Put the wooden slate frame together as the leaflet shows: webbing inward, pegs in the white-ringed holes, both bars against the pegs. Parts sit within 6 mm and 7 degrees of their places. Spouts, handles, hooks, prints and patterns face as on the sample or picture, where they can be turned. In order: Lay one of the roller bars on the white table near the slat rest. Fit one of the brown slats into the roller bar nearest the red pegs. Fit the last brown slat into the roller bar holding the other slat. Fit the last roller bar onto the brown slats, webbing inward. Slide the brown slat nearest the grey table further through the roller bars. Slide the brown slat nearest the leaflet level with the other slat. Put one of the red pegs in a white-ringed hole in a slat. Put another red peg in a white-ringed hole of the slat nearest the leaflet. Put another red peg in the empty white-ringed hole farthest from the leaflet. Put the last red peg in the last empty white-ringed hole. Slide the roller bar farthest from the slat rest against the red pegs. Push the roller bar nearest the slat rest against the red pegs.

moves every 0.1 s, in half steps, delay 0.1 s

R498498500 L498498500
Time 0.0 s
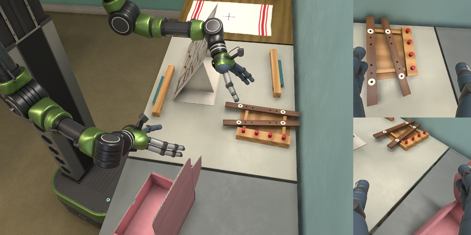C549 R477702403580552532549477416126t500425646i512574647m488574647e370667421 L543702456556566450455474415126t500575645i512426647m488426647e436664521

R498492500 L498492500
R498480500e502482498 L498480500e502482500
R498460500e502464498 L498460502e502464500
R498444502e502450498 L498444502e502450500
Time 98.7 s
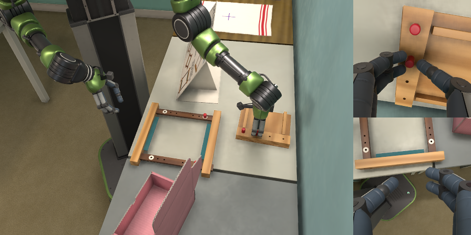C549 R430703444546587480474492404040t500471645i512528647m488528646e346640504 L557739437498600491522509597013t500514645i512485646m488485646e500649483

L499502501t500496500i500506500m500505500
Lt500496500i500506499m500505500
Lt500499500i500506499m500501499
Lt500497499i500502499m500503499
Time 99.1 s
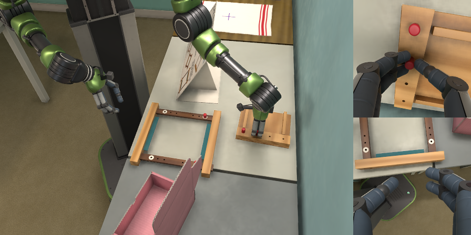C549 R430703444546587480474492404040t500471645i512528647m488528646e346640504 L557740437498600491522509597005t500511646i512490647m488489647e500649483

L499498501t500493497i500504498m500506498
L499484501t500489494i500507496m500509496
L496468501499498499500t500489495
L479454499494494497500i500507497m500509496
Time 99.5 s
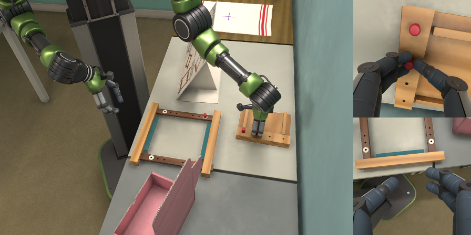C549 R430703444546587480474492404040t500471645i512528647m488528646e346640504 L557739437498600491522510597001t500509644i512492646m488490647e499649484

L453450493487490496500m500510496
L417458487482482496500i500506498
L385470482476478496500
L366484479476474496500
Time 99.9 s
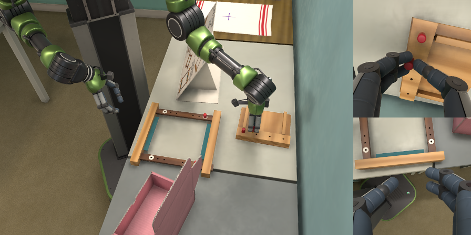C549 R430703444546587480474492404040t500471645i512528647m488528646e346640504 L551732435501599485517515597001t500509644i512492646m488490646e493652490

L360490476477474497500
L359496475482474499500
L360498473484474501500
L360500473487474504500
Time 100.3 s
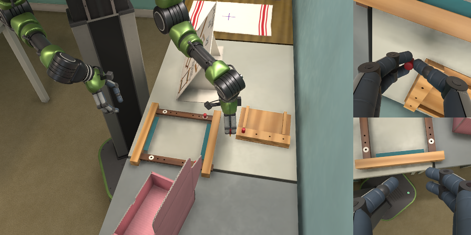C549 R430703444546587480474492404040t500471645i512528647m488528646e346640504 L525729430508596472500528596001t500509644i512492646m488490646e480653505

L360500473492474506500
L360502473497474508500
L359504472501474510500
L360506470506474511500
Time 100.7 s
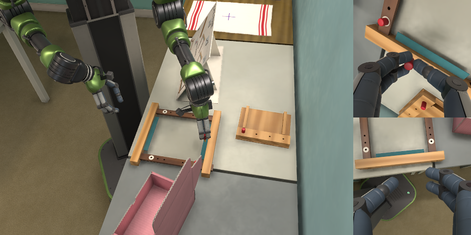C549 R430703444546587480474492404040t500471645i512528647m488528646e346640504 L501729426510595469485532594001t500509644i512492646m488490646e480653508

L360506470508474511500
L361506469513474513500
L361508469518474513500
L364508469521474513500
